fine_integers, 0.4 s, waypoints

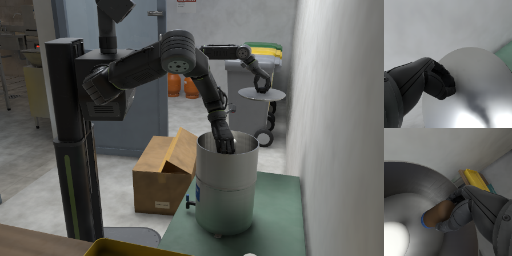R 479 -229 294, 0 0 -100, 30 -95 0, 56, tips 13 5 105, 18 74 106, 3 73 106, -11 73 102, -23 75 92. L 705 287 387, 0 0 -100, -97 26 0, 17, tips 12 -24 104, 17 -55 105, 3 -53 104, -10 -49 102, -23 -51 92. Base. Camera 347 -1241 772, 2 94 -35, 100 -1 1
47893,-22902,29404,-31042,-4788,6,5556,1259,541,10485,1786,7368,10575,341,7347,10577,-1077,7295,10249,-2287,7518,9165,70501,28744,38710,19096,-24928,76,1737,1198,-2407,10360,1702,-5509,10502,342,-5300,10434,-1043,-4914,10232,-2328,-5118,9178,0,0,0

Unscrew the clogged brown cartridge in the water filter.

47818,-22902,29388,-30948,-5453,43,4276,1261,1159,10485,1786,6546,10575,341,6897,10577,-1078,6847,10249,-2281,7065,9177,70496,28780,38814,19095,-24927,81,272,1396,-4294,9757,1662,-4142,10092,382,-4918,10275,-1045,-4909,10234,-2327,-5113,9179,-4,-5,-5
